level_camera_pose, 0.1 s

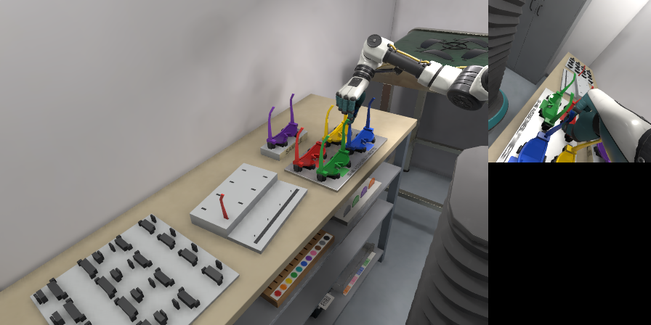R 304 559 1020, -14 97 -19, -69 -23 -69, 0, tips 15 38 125, 17 52 126, 6 45 63, -10 43 56, -22 42 51. Base. Camera 697, -5 56 82, 100 9 0
R576640505486597481431477431000t500500500i500500500m500500500r500500500l500500500 B500500500

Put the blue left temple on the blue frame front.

R576641505t502509497i502490496r500500499l501499501
